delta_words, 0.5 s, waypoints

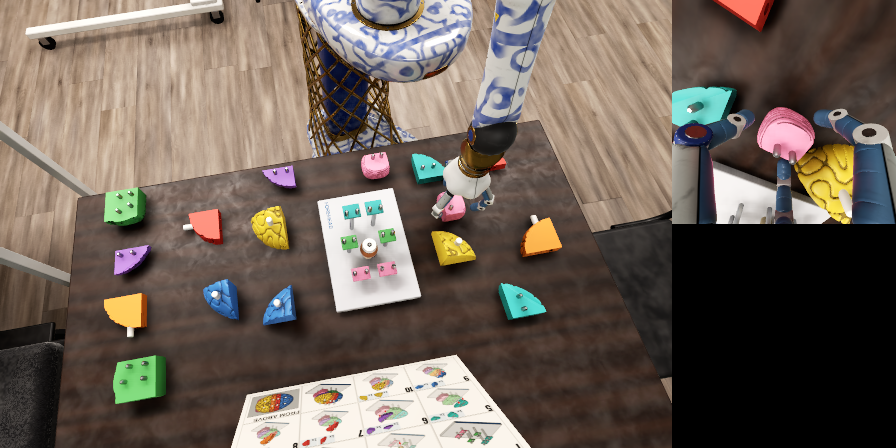R 237 781 378, 0 100 0, 18 0 -98, 76, tips 0 -46 147, 40 23 146, -40 23 147. Base. Camera 1566, -3 92 38, 100 3 0

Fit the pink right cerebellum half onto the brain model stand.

R down 4 tipaway 0 close 9t500505500i496497500m504497500 B500500500
